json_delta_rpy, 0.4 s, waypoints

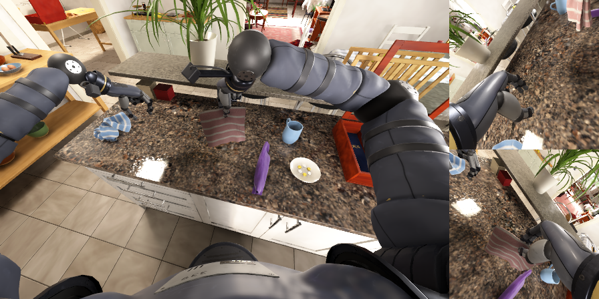R 505 -48 250, 1 0 -100, 99 13 1, 0, tips 16 42 123, 23 56 125, 6 57 124, -10 43 56, -22 42 51. L 630 269 173, 1 -1 -100, -59 81 -2, 42, tips 15 -18 124, 24 -75 126, 7 -75 125, -10 -40 66, -21 -39 60. Base. Head -6 52. Camera 125 -8 546, 62 -6 -78, -10 -100 0

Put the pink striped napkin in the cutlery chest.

{"right": {"position": {"x": 4.3, "y": -10.8, "z": 4.1}, "rotation": {"roll": -0.3, "pitch": -0.1, "yaw": -16.3}, "thumb": {"thumb_x": 1.0, "thumb_y": 12.0, "thumb_z": -4.9}, "index": {"index_x": -1.3, "index_y": -7.1, "index_z": -2.2}, "middle": {"middle_x": -0.3, "middle_y": -6.7, "middle_z": -3.2}, "ring": {"ring_x": -0.1, "ring_y": 0.2, "ring_z": -0.2}, "little": {"little_x": 0.3, "little_y": 0.0, "little_z": -0.1}}, "left": {"position": {"x": 0.3, "y": 0.6, "z": 0.0}, "thumb": {"thumb_x": 0.0, "thumb_y": -0.7, "thumb_z": 0.0}, "index": {"index_x": 0.5, "index_y": 0.5, "index_z": 0.0}, "middle": {"middle_x": 0.0, "middle_y": -0.1, "middle_z": 0.0}, "ring": {"ring_x": -0.1, "ring_y": -0.1, "ring_z": -0.6}, "little": {"little_x": 0.3, "little_y": -0.2, "little_z": -0.3}}, "head": {"pan": 0.3, "tilt": 0.0}}
